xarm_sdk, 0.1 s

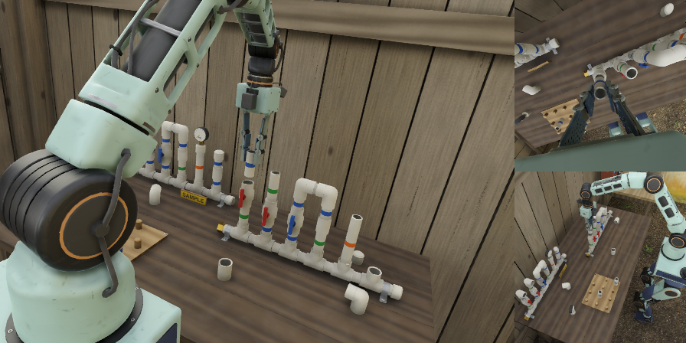R 584 44 272, -1 -1 -100, -12 -99 1, 25. Base. Camera -177 -302 564, 85 36 -37, 43 -89 12
arm.set_servo_cartesian([584.0, 44.1, 272.5, 179.3, 0.6, -6.6])
arm.set_gripper_position(157)
base.move(0.0, 0.0, 0.0)

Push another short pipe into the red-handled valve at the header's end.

arm.set_servo_cartesian([583.9, 44.1, 269.0, 179.3, 0.6, -6.6])
arm.set_gripper_position(87)
